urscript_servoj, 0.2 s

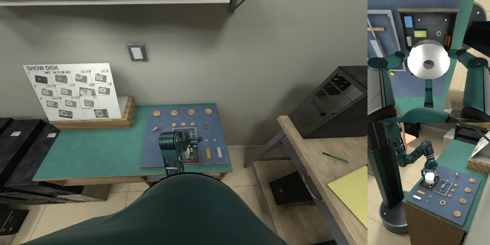R joints -20 3 135 -25 -104 -154, 384 60 927, 0 0 -100, -94 35 0, 91, tips 0 -54 152, 46 27 152, -47 27 152. Torso joints 690. Base. Head 7 54. Camera 103 9 1576, 58 7 -81, 12 -99 0
servoj([-0.3460, 0.0510, 2.3639, -0.4449, -1.8190, -2.6856])
rq_move(98)
set_thumb([0.000, -0.054, 0.152])
set_index([0.046, 0.027, 0.152])
set_middle([-0.047, 0.027, 0.152])
set_torso([0.690])
set_base([0.000, 0.000, 0.0000])
set_head([0.1218, 0.9430])

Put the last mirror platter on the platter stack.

servoj([-0.3462, 0.0494, 2.3610, -0.4440, -1.8152, -2.6834])
rq_move(124)
set_thumb([0.000, -0.052, 0.152])
set_index([0.043, 0.025, 0.152])
set_middle([-0.044, 0.026, 0.152])
set_base([0.000, 0.000, -0.0005])
